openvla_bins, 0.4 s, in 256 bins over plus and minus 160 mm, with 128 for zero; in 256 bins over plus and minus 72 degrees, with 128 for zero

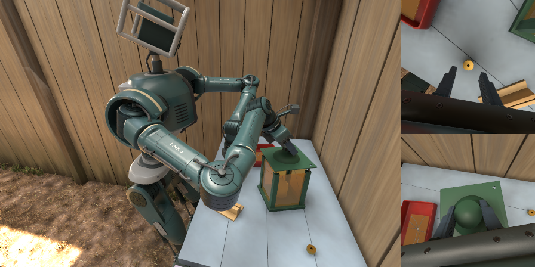R 317 49 687, 66 61 43, 16 45 -88, 45. L 146 162 869, 7 89 46, 20 44 -88, 44. Base. Camera 614, -6 -89 -45

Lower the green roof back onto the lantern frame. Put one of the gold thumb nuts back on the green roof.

129 139 133 128 128 128 81 128 128 128 128 128 128 101 128 128 128
